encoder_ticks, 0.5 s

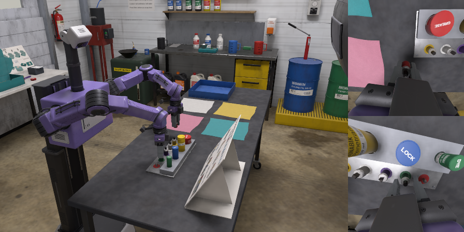R joints 119 -2 53 84 -33 -71 64, 479 52 52, 1 0 -100, 36 -93 0, 38. L joints 121 70 58 114 -51 -101 61, 456 318 97, 0 0 -100, -19 -98 0, 23. Torso joints 671. Base. Camera 1033 -1098 817, -35 85 -40, 93 37 -2
3399,2025,2645,3002,1675,1242,2777,38,3426,2847,2710,3343,1472,899,2738,23,671,0,0,2048

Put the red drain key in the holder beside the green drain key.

3491,2184,2656,3155,1675,1199,2665,45,3420,2748,2715,3365,1480,951,2796,13,672,0,0,2048
